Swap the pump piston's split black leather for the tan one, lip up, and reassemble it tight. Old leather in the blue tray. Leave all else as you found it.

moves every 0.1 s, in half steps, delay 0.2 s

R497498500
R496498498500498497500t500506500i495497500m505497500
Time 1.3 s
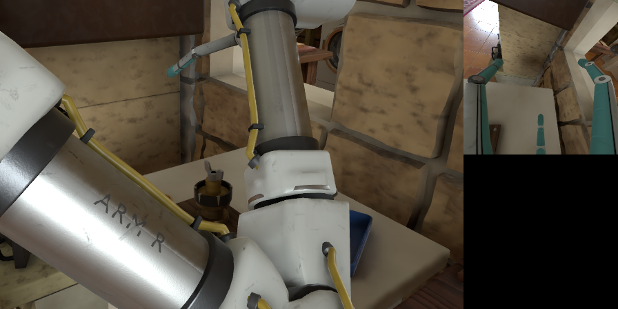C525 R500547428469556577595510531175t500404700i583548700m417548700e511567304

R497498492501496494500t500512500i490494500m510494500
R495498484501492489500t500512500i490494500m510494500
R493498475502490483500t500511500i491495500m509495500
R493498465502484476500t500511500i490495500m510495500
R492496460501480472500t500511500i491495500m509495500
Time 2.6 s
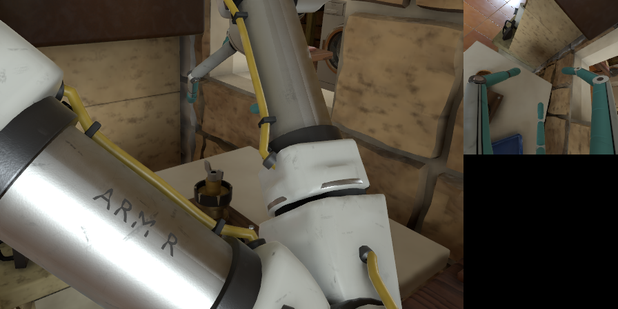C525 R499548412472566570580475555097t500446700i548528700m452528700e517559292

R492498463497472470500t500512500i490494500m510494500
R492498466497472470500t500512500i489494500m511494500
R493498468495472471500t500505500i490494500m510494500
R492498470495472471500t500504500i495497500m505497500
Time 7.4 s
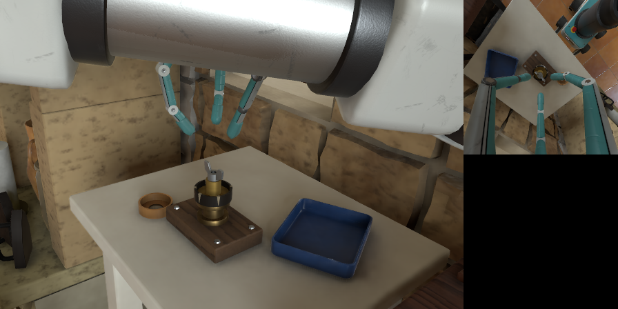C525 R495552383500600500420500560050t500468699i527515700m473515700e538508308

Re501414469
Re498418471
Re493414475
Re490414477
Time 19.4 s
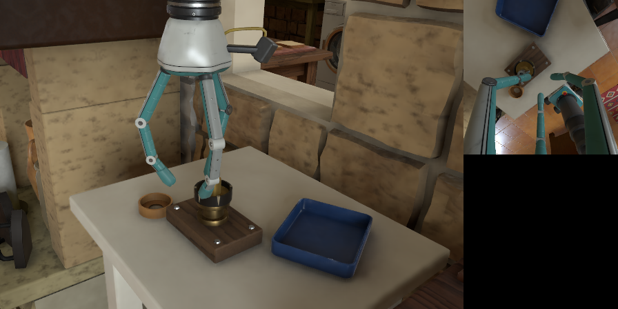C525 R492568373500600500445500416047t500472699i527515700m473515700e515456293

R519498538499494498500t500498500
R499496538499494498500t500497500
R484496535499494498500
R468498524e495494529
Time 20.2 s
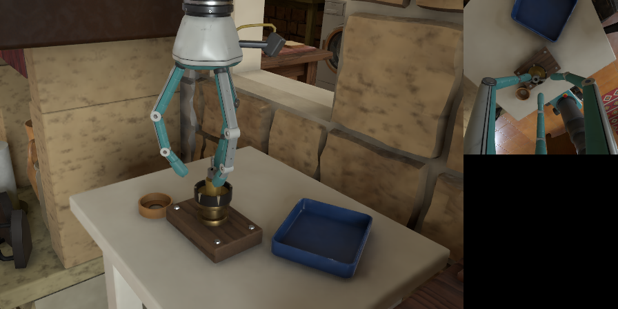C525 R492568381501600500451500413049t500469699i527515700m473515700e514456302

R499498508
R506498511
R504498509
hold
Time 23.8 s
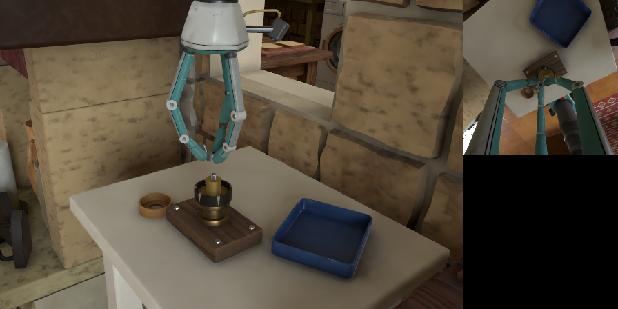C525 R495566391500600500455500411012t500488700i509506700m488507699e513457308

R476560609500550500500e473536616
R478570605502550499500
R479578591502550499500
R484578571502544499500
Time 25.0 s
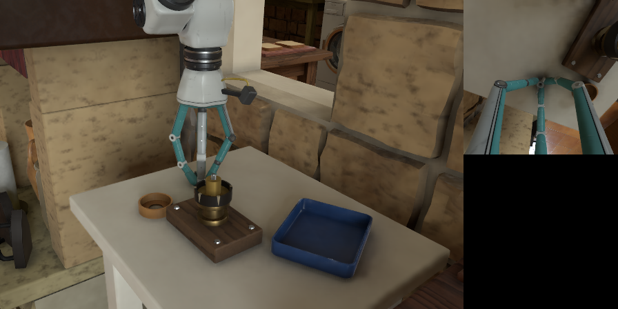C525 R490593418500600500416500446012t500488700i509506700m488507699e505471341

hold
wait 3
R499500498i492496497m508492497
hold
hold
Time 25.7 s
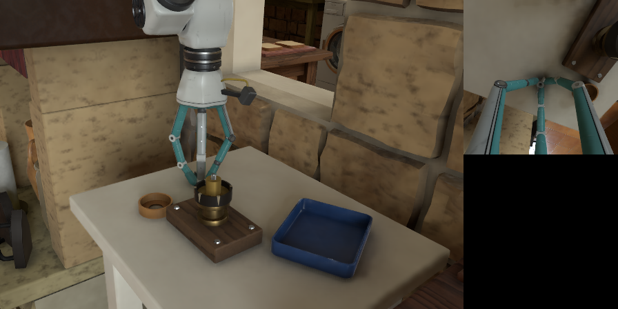C525 R490593418500600500416500446012t500488700i509506700m488507700e505471341

Rt500504499i496498499m505496499
R497502500t500499500i500499500m501500500
Ri501500500m499501500
R497500500t500499500i502501500
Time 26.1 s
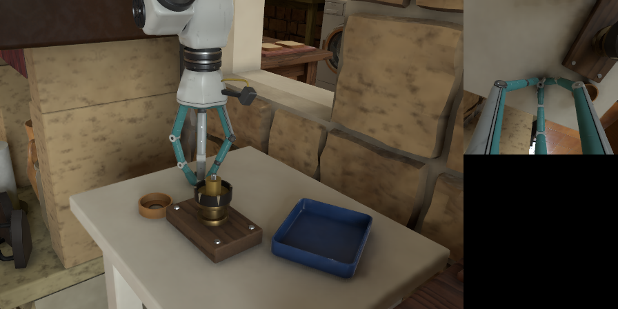C525 R490593418500600500416500446013t500487700i509507700m488507700e505471341

R497490500t500498500i503501500m498502500
R497476500t500497500i503502500m497502500
R497450500t500491500i508504500m492504500
R498426497t500490500i509505500m492504500e497462480
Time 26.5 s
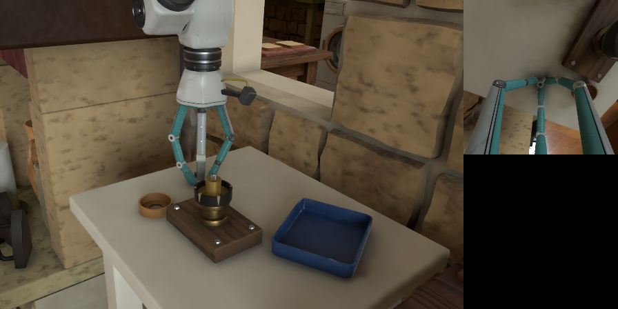C525 R490592418500600500416500446019t500485700i512508700m486509700e505471340

R500402490t500493500i507503500m495502500e498450468
R501388479e499440456
R504382456e507440437
R509390433e511438416
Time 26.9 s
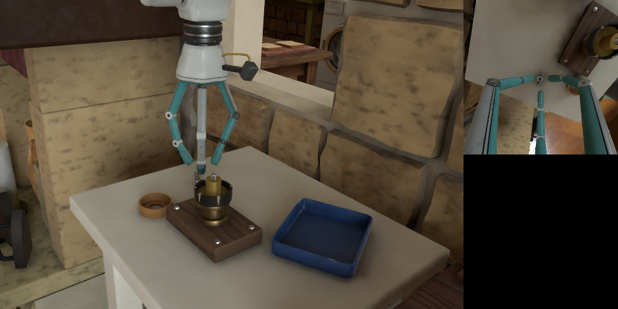C525 R490578416500600500416500446036t500475700i521512700m478512700e505463335

R515410408
R517432391
R518462383e525474385
R520488384e523486392
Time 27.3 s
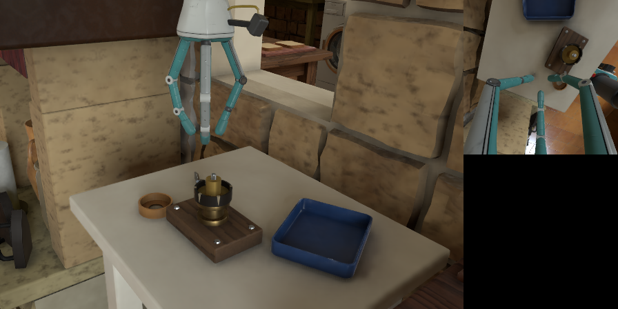C525 R493562403500600501416501446036t500475700i521512700m478512700e508453320

R516516402
R511538426
R504554456
R500560480e523540497
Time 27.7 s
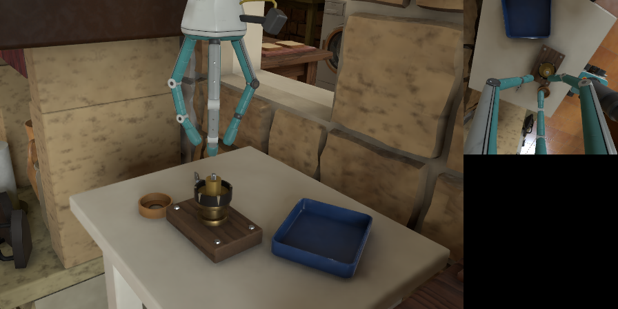C525 R496563386500600501416500446036t500475700i521512700m478512700e511452304

R498554494e524546505
R497542500e522546506
R496526501e516532501
Re509518498
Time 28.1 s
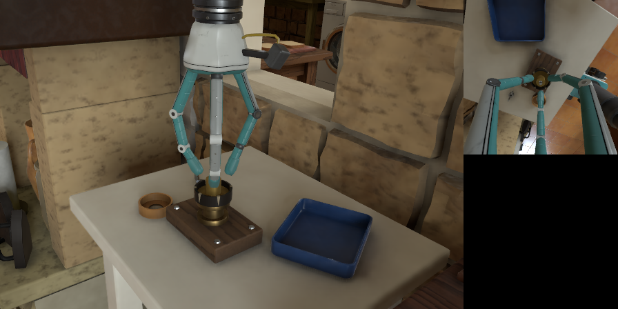C525 R496572384500600500416500446036t500475700i521512700m478512700e514458304

hold
hold
hold
hold
hold
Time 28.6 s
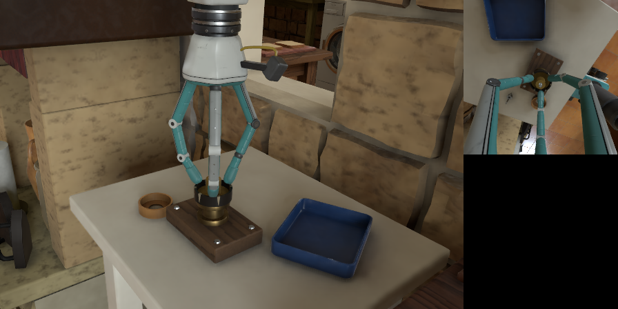C525 R496574384500600500416500446036t500475700i521512700m478512700e515460304

Rt500506500i495497500m505497500
hold
Rt500506500i495497500m505497500
Rt500506500i495497500m505497500
Rt500506500i495497500m505497500
Rt500506500i495497500m505497500
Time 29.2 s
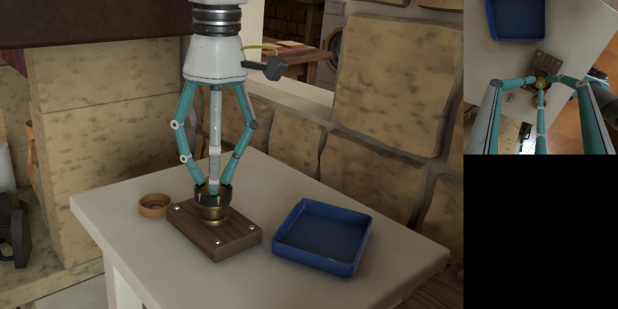C525 R496574384500600500416500446024t500482700i516509700m484509700e515460304

Rt500502499i498499499m502499499
Rt500506497i493496497m507496497
Rt500510496i488493495m512493495
Rt500512496i485491494m515491494
hold
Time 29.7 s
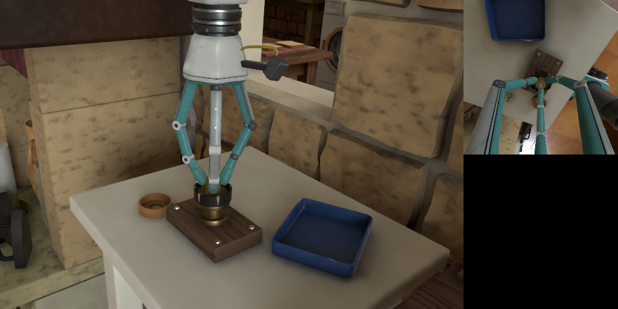C525 R496574384500600500416500446017t500486699i513508700m487508700e515460304

R497496500
hold
Ri486493494
hold
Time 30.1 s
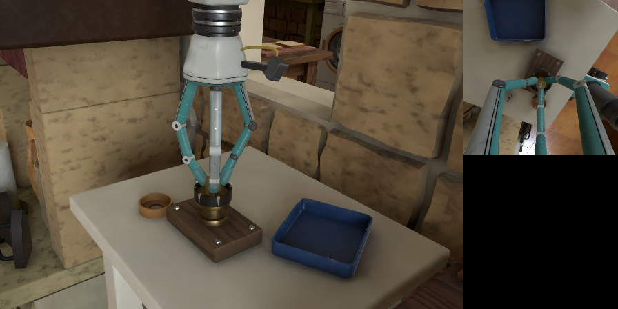C525 R496574384500600500416500446015t500486699i512507699m487507699e515460304

hold
hold
hold
R498496501
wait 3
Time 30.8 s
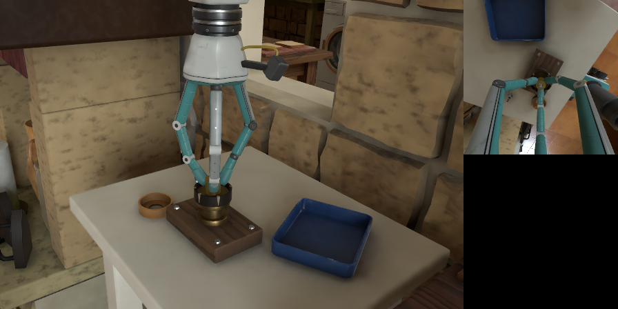C525 R496574384500600500416500446015t500486699i512507699m487507699e515460304

R497486500
R497474500
R497458500
R497448500
R498442501
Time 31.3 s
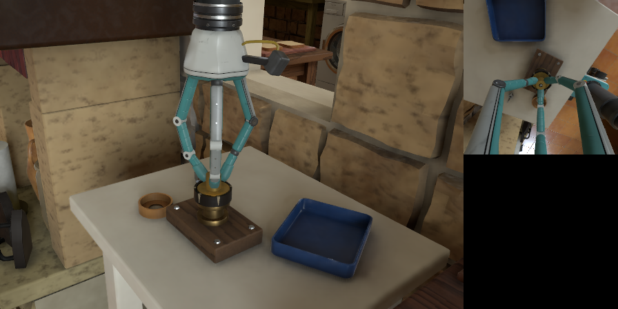C525 R496571384500600500416500446015t500486699i512507699m487507699e515459303

R501442504e490478487
R516454518
R534472534
R557496555
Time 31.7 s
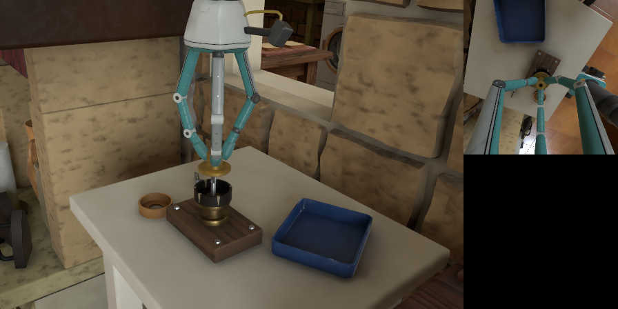C525 R497562385500600500416500446015t500486699i512507699m487507699e513455301

R572520568e505530556
R576546570i486494495
R570568565
R553592550
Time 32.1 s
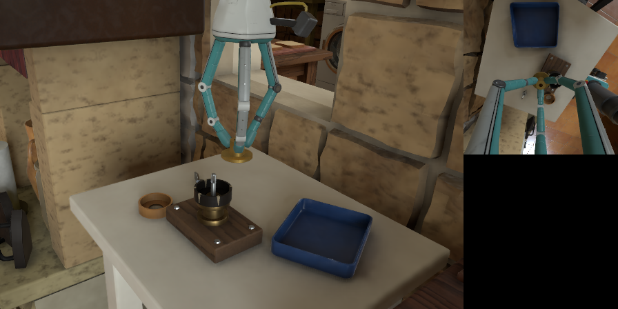C525 R508564394500600500416499446015t500486699i512507699m487507699e514459308

R538604534e512564549
R520598520
R507580510
R500560503
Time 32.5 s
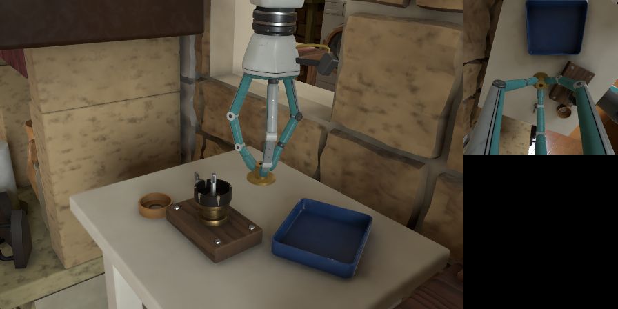C525 R516580401499600499416499446015t500487699i512508699m487507699e516469317

R497542500
R499522498
R497508500
hold
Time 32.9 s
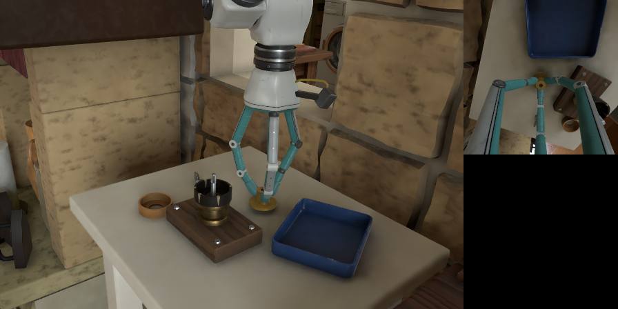C525 R516589402500600500416500446015t500487699i512508699m487507699e517474319

hold
hold
R497498500t500505498i493496498m508496497
R497500500t500501500i500500501m500500501
Rt500499500i501500500m499500500
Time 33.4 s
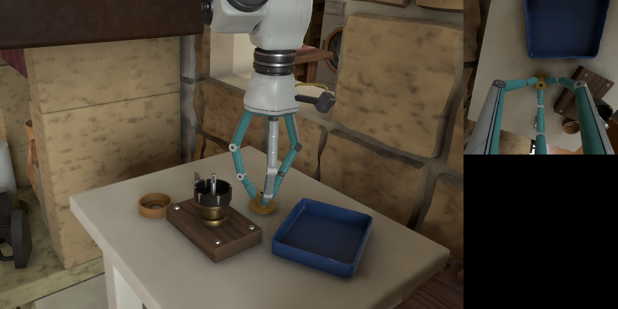C525 R516589402500600500416500446016t500486699i512508699m487507700e517474319

R497498500t500498500i501501499m499500500
R497486500t500498500i501501499m498501499
R497472500t500497500i502501500
R492448496t500492500i507504500m493504500e497472490
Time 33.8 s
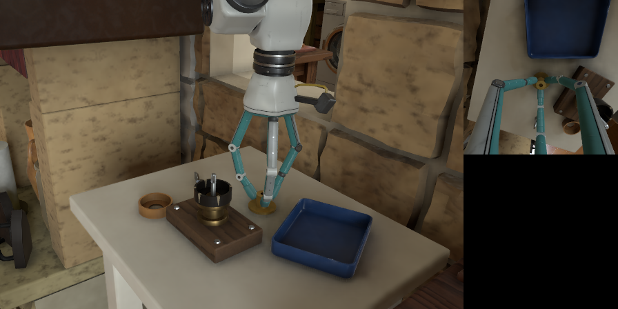C525 R516589402500600500416500446020t500484699i514509699m485508700e517474319

R484430489t500487500i512506500m489506500e494462479
R462420471t500484500i515508500m486508500e492446463
R441418449t500484500i514508500m487508500
R419430431
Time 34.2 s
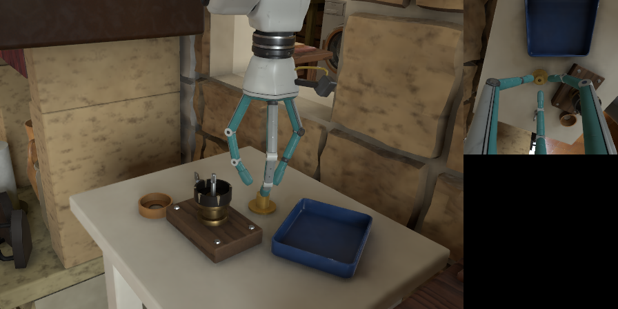C525 R514580400500600500416500446047t500470700i525515699m474515700e516468316

R413444423
R421468430i502501500e497470447
R433490443e498480461
R456518463e502500486
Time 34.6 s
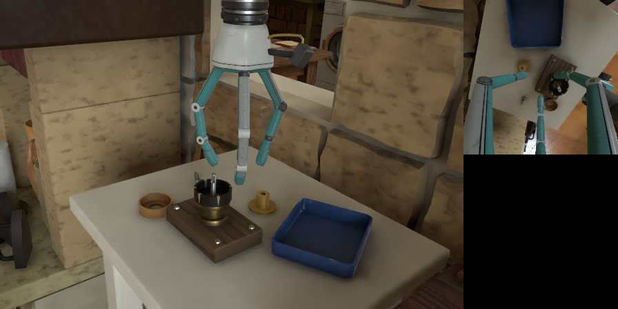C525 R502570389501600501416501446067t500460699i534520699m466520700e515460305

R475538481e506512501
R490546493e507520512
R496540498e509522508
R497524500
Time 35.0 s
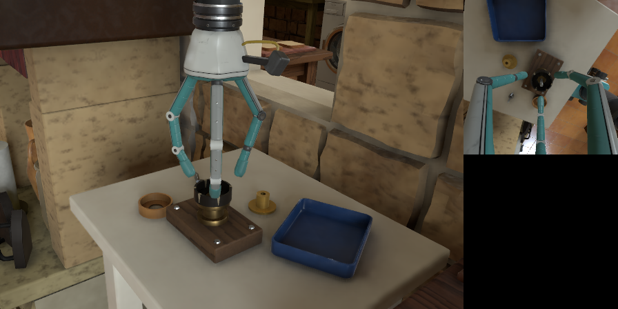C525 R496575384500600500416500446067t500460699i535520699m466520700e515460304

hold
hold
hold
hold
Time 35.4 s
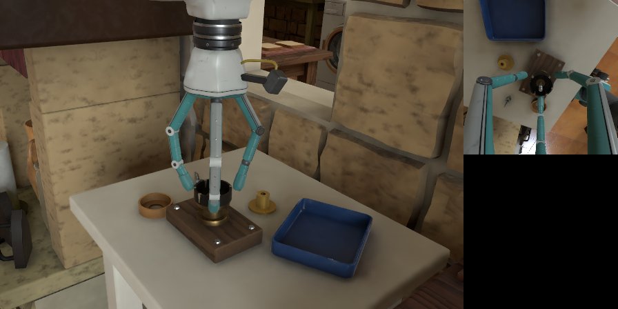C525 R496578384500600500416500446067t500460699i535520699m466520700e516462305

Rt500505500i496497500m505497500
hold
Rt500505500
Rt500505500i496498500m505497500
Rt500505500i496498500m505497500
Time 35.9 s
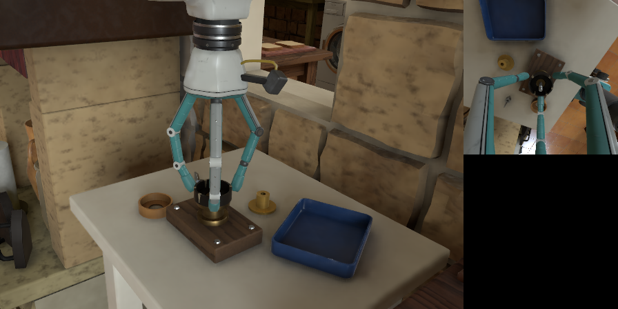C525 R496578384500600500416500446058t500465699i531518699m470517700e516462305

Rt500505500i496498500m505497500
Rt500501500i496498500m500500499
Rt500503499m505497498
Rt500507498i491495498m511494497
Rt500512497i487492496m516491496
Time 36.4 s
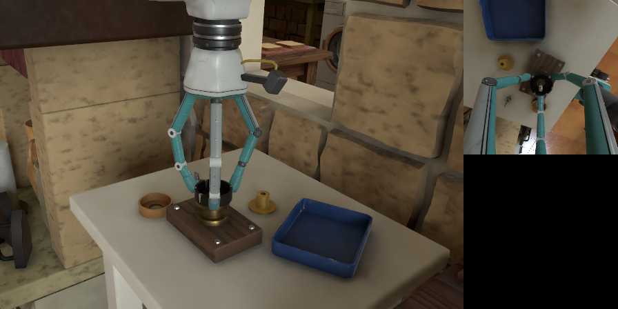C525 R496578384500600500416500446052t500468700i528516700m472516700e516462305

Ri486492496
Rm515491496
hold
hold
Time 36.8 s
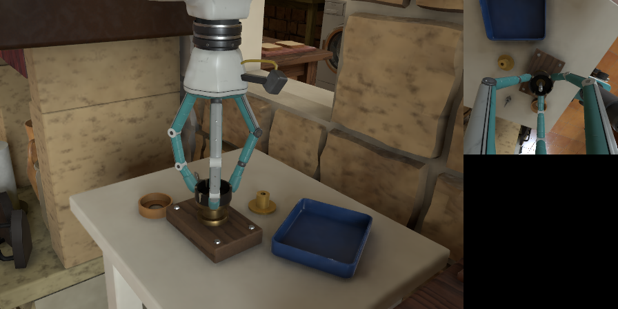C525 R496578384500600500416500446048t500470699i527516699m473516699e516462305

R498484501
R498468501
R497444502
R497428500
R507430500e491472474
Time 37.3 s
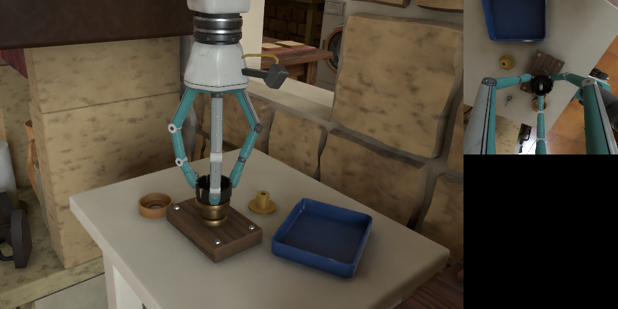C525 R496574384500600500416500446048t500470699i527516699m474515699e516461304

R524444495
R554474491
R584498488
R611520483
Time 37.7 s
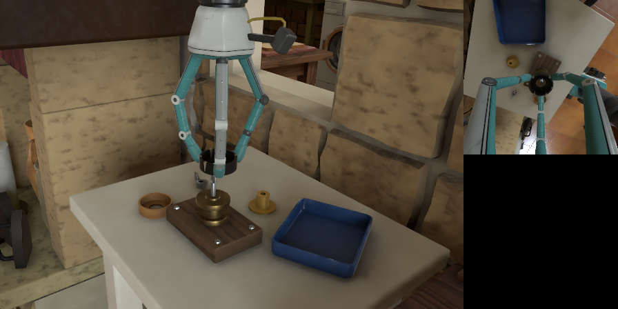C525 R500565383500600500416500446048t500470699i527516699m474515699e514457299

R625534479e530564464
R630544479e530568470
R627554481
R615562482
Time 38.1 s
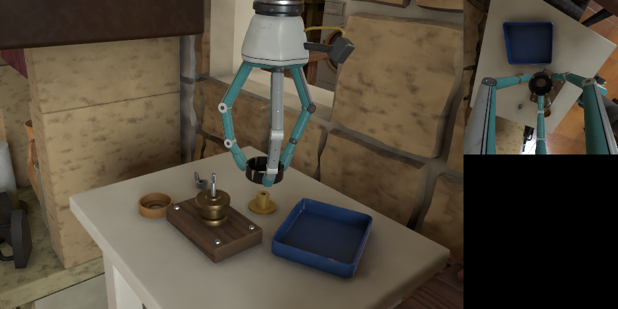C525 R519569381499600500416500446048t500470699i527515699m474515699e519465294

R597566486
R567560489e518564497
R538548494e515556496
R515528496
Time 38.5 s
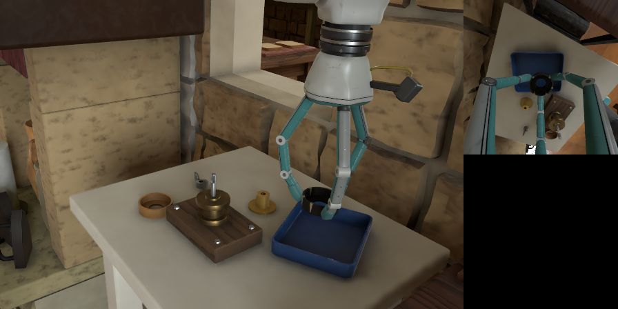C525 R537580378499600500416499446048t500470699i527515699m474515699e522475293

hold
hold
hold
R497504502
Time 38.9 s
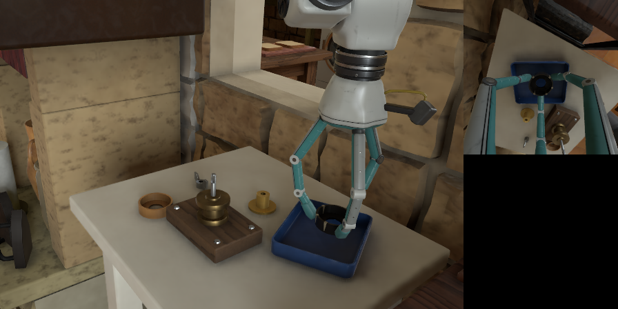C525 R539584377500600500416500446048t500470699i527515699m474515699e523479292

R497512502
R497526502
R498534501
R498534501
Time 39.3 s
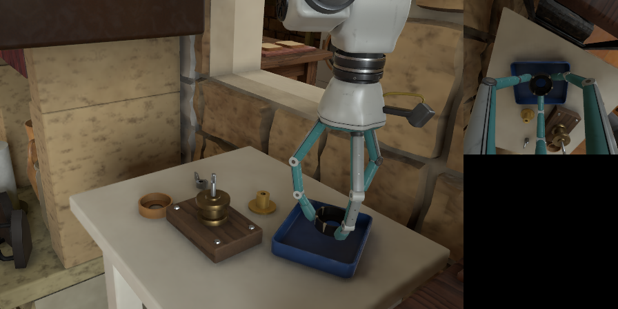C525 R539586378500600500416500446048t500470699i527515699m474515699e523480293

R497528500
R498514501
R497506500t500509498i485493496m514492497
hold
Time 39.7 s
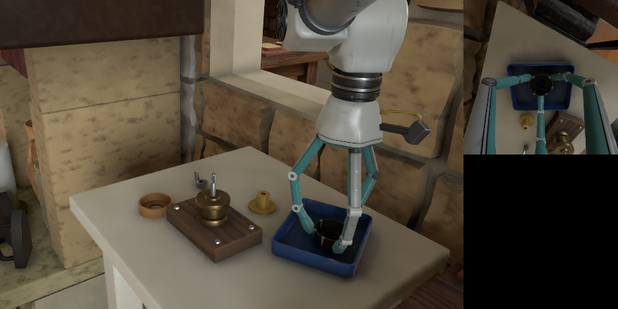C525 R539591378500600500416500446048t500470699i527515699m474515699e524483294

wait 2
R497498500t500507498i490494497m511494497
R497500500t500502499i497498499m504498499
Rt500499500i501500500m499500500
R497496500t500499500i501501500m499501500
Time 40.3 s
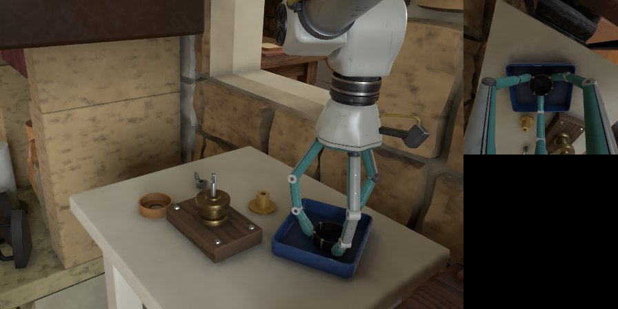C525 R539592378500600500416500446049t500470698i527516699m473515699e524483294

R497486500t500498500i501501500m498501500
R497470500t500498500i502501500m498501500
R496442501t500495500i504503500m495503500e495474494
R490420503t500490501i509505500m491505500e492462493
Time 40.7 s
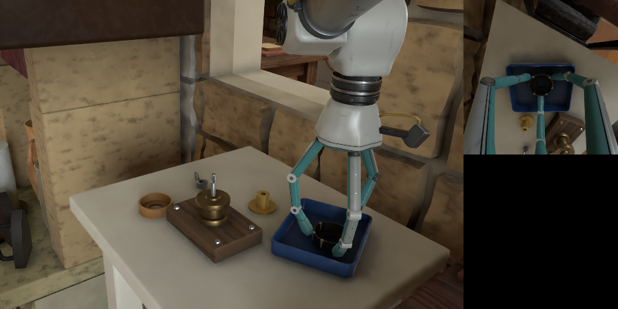C525 R539590378500600500416500446054t500467699i529517699m471517699e524483293

R472404509t500491501
R444404515
R414416526t500498500
R390432534e487458525
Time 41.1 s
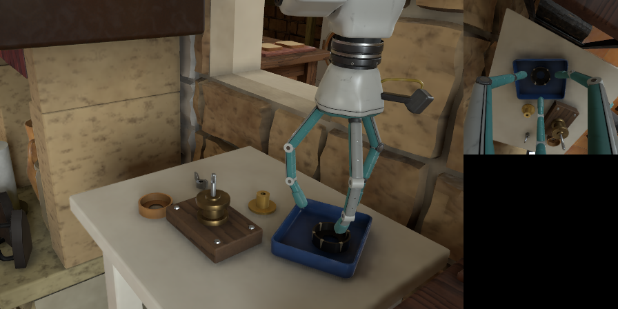C525 R536577379500600500416500446073t500457700i537522699m462521699e522476292

R372452537e486460534
R365468541e485466547
R360484541e487478553
R360496541e484480565
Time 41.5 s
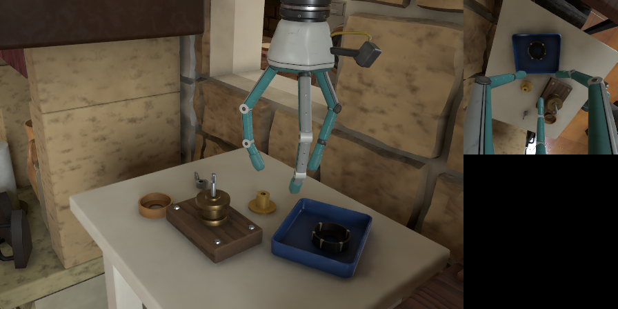C525 R517568385501600500416501446074t500456699i537522699m462522699e520469297

R358510541
R361522539
R365540538
R377556536e483518586
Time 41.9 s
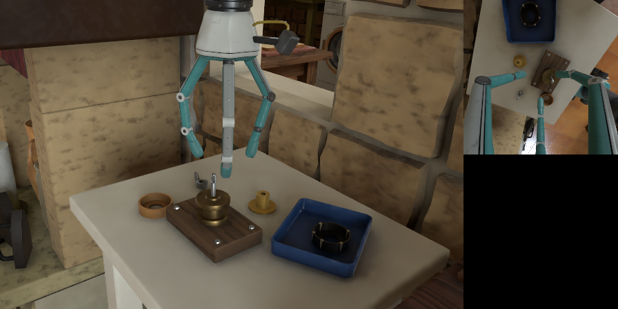C525 R494569392501600500416500446074t500456699i537522699m462522699e517465308

R396572532e483528586
R420582524
R448574515
R472558506
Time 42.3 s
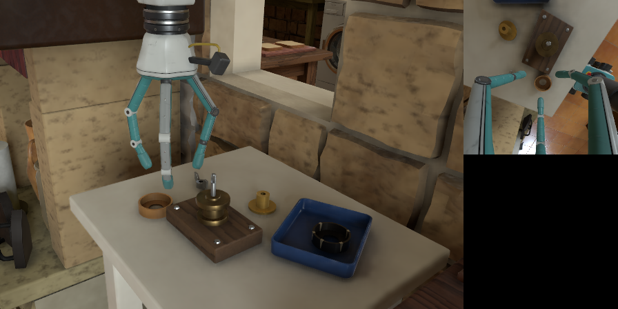C525 R476579397501600500416500446074t500456699i537522699m462522699e514469323

R488532501
hold
hold
hold
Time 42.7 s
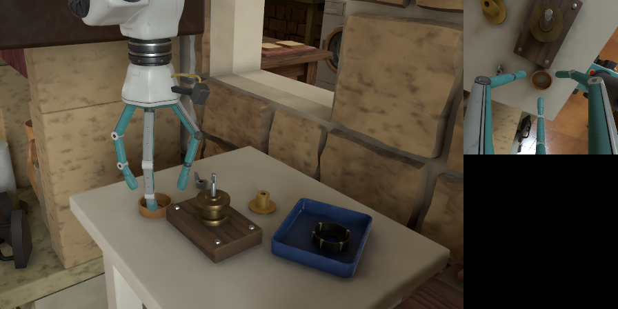C525 R473587398500600500416500446074t500456699i537522699m462522699e514473327

R497510500t500503500i498498500m502499500
R496520498t500505500i496497500m504498500
R494530499t500505500m504498500e500514510
R496530498t500505500i496498500m504498500
R496520501t500505500i496498500m504498500
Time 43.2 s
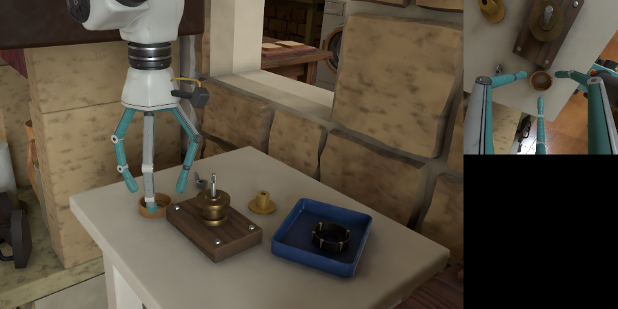C525 R473589398500600500416500446068t500460699i535520699m465520699e514475328

R497510500t500505500i496498500m504498500
Rt500505500i496498500m504498500
Rt500505500i496498500m504497500
Rt500505500i496498500m504497500
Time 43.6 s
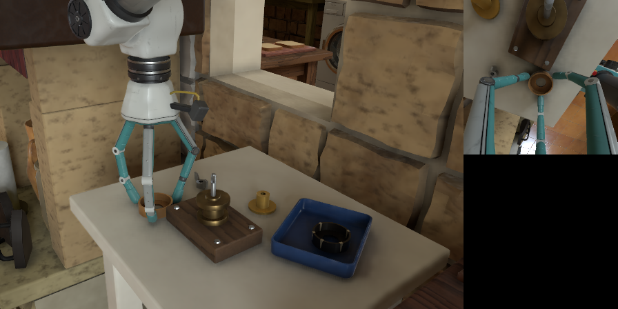C525 R472593398500600500416500446057t500466700i530517699m469518699e514476329

Rt500505500i496498500m504497500
Rt500502500i498498500m503498500
Rt500506498i493495498m509495498
Rt500510497i487492496m514492496
Rt500511497i486491496m515492496
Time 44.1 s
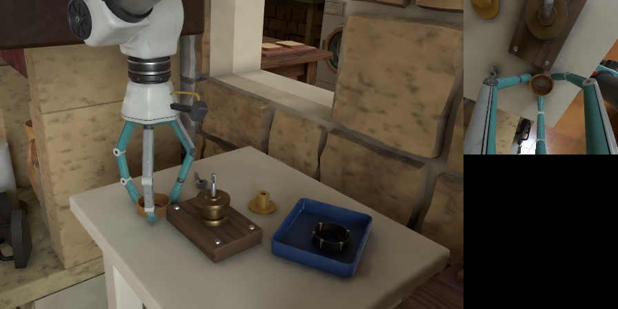C525 R472593398500600500416500446051t500470700i528517700m471517700e514476328

hold
R497498500m513492497
R497492500
R497482500
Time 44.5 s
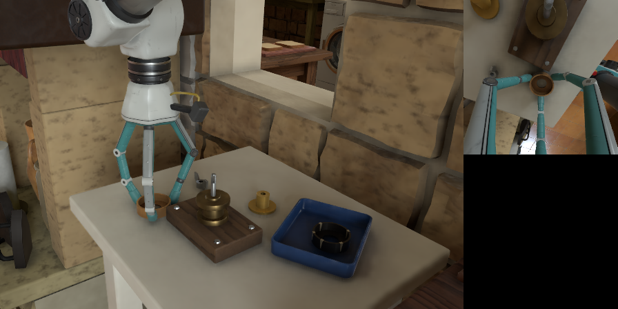C525 R472593398500600500416500446047t500472699i527516699m473516699e514476329

R499458498
R503430498
R514406492
R531390481e502442440
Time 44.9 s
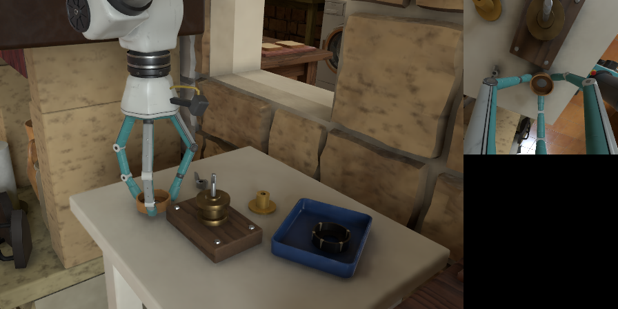C525 R473588398500600500416500446047t500472699i526516699m474516699e514473327

R551396468
R573410454
R585434447
R591460445e520496404
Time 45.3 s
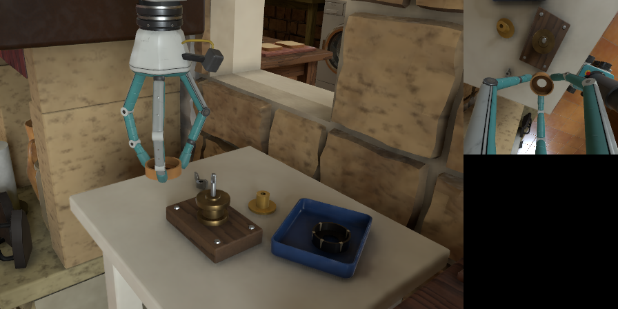C525 R480571393500600500416500446046t500472699i526515699m474516699e515465315

R579482452
R557500466
R533506480
hold
